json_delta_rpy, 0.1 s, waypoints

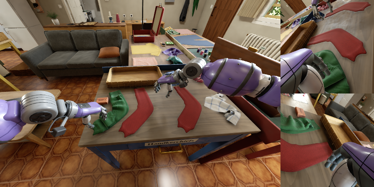R 561 -168 878, 0 0 -100, 70 71 0, 53, tips 15 13 124, 21 80 125, 4 81 125, -13 80 122. L 416 173 859, -3 3 -100, -69 73 4, 43, tips 15 -18 124, 21 -76 125, 4 -76 125, -12 -77 121. Base. Head -5 45. Camera 181 -6 1266, 70 -6 -71, -9 -100 0

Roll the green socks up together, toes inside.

{"right": {"position": {"x": 0.3, "y": -0.5, "z": 0.0}, "rotation": {"roll": 0.3, "pitch": 0.2, "yaw": -0.4}, "thumb": {"thumb_x": 0.2, "thumb_y": 0.0, "thumb_z": 0.2}, "index": {"index_x": 0.2, "index_y": 0.4, "index_z": 0.2}, "middle": {"middle_x": 0.1, "middle_y": 0.4, "middle_z": -0.2}, "ring": {"ring_x": 0.0, "ring_y": 0.1, "ring_z": 0.0}}, "left": {"position": {"x": -6.3, "y": 3.9, "z": -12.4}, "rotation": {"roll": -0.5, "pitch": -0.3, "yaw": -0.3}, "thumb": {"thumb_x": 0.1, "thumb_y": 0.2, "thumb_z": 0.0}, "middle": {"middle_x": 0.0, "middle_y": -0.2, "middle_z": 0.0}, "ring": {"ring_x": 0.0, "ring_y": 0.2, "ring_z": 0.0}}, "base": {"forward": -0.4, "left": 0.3, "turn_left": 0.0}, "head": {"pan": 0.0, "tilt": 0.2}}
